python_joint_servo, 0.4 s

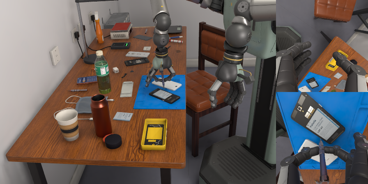R joints 115 35 -127 121 -66 8 -163, 436 -205 65, -4 -7 -100, 89 -46 0, 5, tips 0 -13 129, 23 81 144, 0 10 131, -23 81 144. L joints 139 55 -126 125 -76 15 -26, 472 291 216, 18 0 -98, 98 -2 18, 52, tips 0 36 145, 23 -34 146, 0 -34 146, -23 -34 146. Torso joints 629. Base. Camera 1056 971 770, -33 -80 -49, -90 42 -8
right.servo_j([2.013, 0.619, -2.213, 2.114, -1.150, 0.143, -2.840])
right.gripper.move(0.005)
right.move_thumb(0.000, -0.013, 0.129)
right.move_index(0.023, 0.081, 0.144)
right.move_middle(0.000, 0.010, 0.131)
right.move_ring(-0.023, 0.081, 0.144)
left.servo_j([2.428, 0.964, -2.202, 2.187, -1.318, 0.261, -0.449])
left.gripper.move(0.052)
left.move_thumb(0.000, 0.036, 0.145)
left.move_index(0.023, -0.034, 0.146)
left.move_middle(0.000, -0.034, 0.146)
left.move_ring(-0.023, -0.034, 0.146)
torso.move(0.629)
base.move(0.000, 0.000, 0.000)

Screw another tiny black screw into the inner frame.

right.servo_j([2.010, 0.617, -2.217, 2.116, -1.146, 0.136, -2.874])
right.gripper.move(0.000)
right.move_thumb(0.000, 0.009, 0.112)
right.move_index(0.023, 0.082, 0.144)
right.move_middle(0.000, -0.024, 0.098)
right.move_ring(-0.023, 0.082, 0.144)
left.move_middle(0.000, -0.034, 0.147)
left.move_ring(-0.023, -0.034, 0.147)
